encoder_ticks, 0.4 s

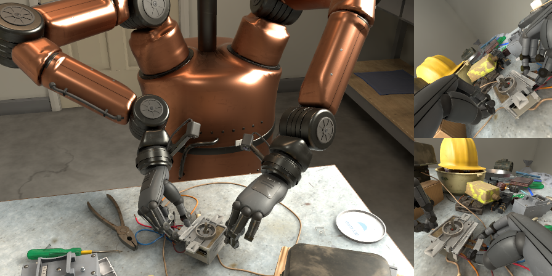R joints 51 70 52 118 16 -56 -24, 564 -147 23, 47 52 -71, 76 -65 2, 10, tips 12 23 105, 13 55 106, 5 37 56, -8 35 50. L joints 2 65 15 83 106 13 -146, 616 -73 39, 14 -37 -92, -72 60 -35, 0, tips 13 -34 104, 19 -41 105, 6 -41 105, -8 -35 50. Torso joints 16. Camera 1094 -199 519, -85 15 -51, 18 98 0
2630,2848,2644,3396,2235,1406,1772,10,12,23,105,13,55,106,5,37,56,-8,35,50,2069,2789,2214,2993,3251,2199,382,0,13,-34,104,19,-41,105,6,-41,105,-8,-35,50,16

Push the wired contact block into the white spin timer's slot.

2630,2848,2644,3396,2234,1406,1772,22,13,15,105,13,64,105,5,36,62,-8,34,55,2069,2789,2214,2993,3250,2199,382,0,13,-38,103,19,-39,104,5,-39,104,-8,-35,51,16
